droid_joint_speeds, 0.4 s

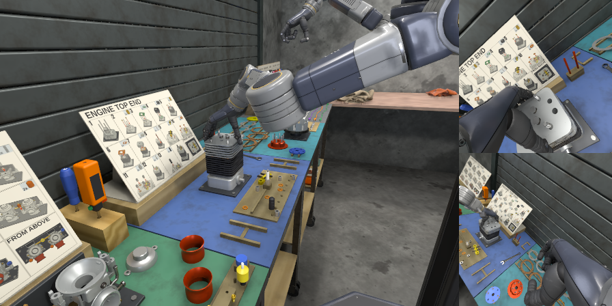R joints 80 95 -56 72 108 -93 -18, 458 -443 467, -6 17 -98, 94 34 0, 27, tips 16 18 107, 16 76 108, 7 43 74, -10 40 66, -21 39 59. L joints 6 66 -79 67 32 -71 65, 605 -32 166, 0 -3 -100, -100 0 0, 96, tips 15 12 123, 21 -106 124, 4 -104 126, -12 -104 122, -27 -98 106. Torso joints 674. Base. Camera 231 735 457, 39 -84 -37, -91 -41 -4

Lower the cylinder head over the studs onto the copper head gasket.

[-0.02, 0.00, -0.01, -0.02, -0.01, 0.00, -0.01, 0.72, 0.000, 0.000, 0.000, 0.000, 0.000, 0.000, 0.000, 0.000, 0.000, 0.000, 0.000, 0.000, 0.000, 0.000, 0.000, -0.02, -0.04, -0.01, -0.06, -0.03, 0.06, 0.00, 0.17, 0.007, -0.015, -0.002, 0.000, 0.004, 0.001, -0.003, -0.001, -0.002, -0.005, -0.004, -0.001, 0.000, 0.003, -0.001, -0.001, 0.000, 0.000, 0.000]
